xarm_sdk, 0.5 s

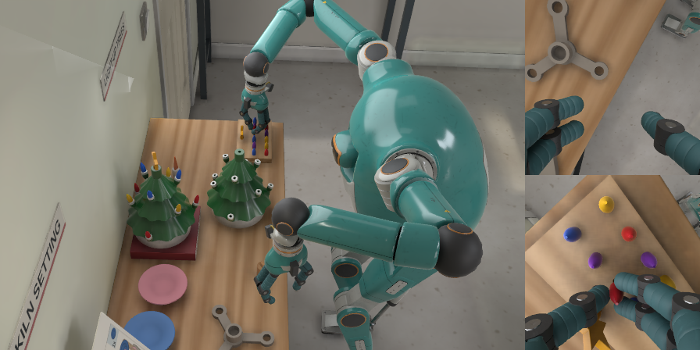R 406 -259 53, 0 0 -100, -82 58 0, 2, tips 0 -10 146, 12 10 147, -12 8 147. L 328 452 200, 0 0 -100, -91 -42 0, 48, tips 0 33 146, 12 -32 147, -12 -32 147. Base. Camera 402 1207 1282, -2 -71 -70, -100 -2 4
right.set_servo_cartesian([406.1, -259.2, 53.0, -179.9, -0.2, -125.4])
right.set_gripper_position(16)
right.move_thumb(0.0, -10.4, 145.9)
right.move_index(11.5, 9.9, 146.6)
right.move_middle(-11.5, 8.3, 146.8)
left.set_servo_cartesian([328.4, 452.1, 200.3, 179.9, 0.0, -65.4])
left.set_gripper_position(321)
left.move_thumb(0.0, 32.9, 145.8)
left.move_index(11.5, -31.8, 146.7)
left.move_middle(-11.5, -31.7, 146.7)
base.move(0.0, 0.0, 0.0)

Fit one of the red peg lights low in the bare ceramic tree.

right.set_servo_cartesian([388.6, -199.6, 91.9, -178.5, 3.2, -134.5])
right.set_gripper_position(0)
right.move_thumb(0.0, -8.8, 145.0)
right.move_index(11.5, 8.6, 145.8)
right.move_middle(-11.5, 6.6, 147.0)
left.set_servo_cartesian([328.4, 451.8, 200.1, 179.9, 0.0, -65.4])
left.move_thumb(0.0, 33.1, 145.8)
left.move_index(11.5, -31.9, 146.6)
left.move_middle(-11.5, -31.8, 146.7)
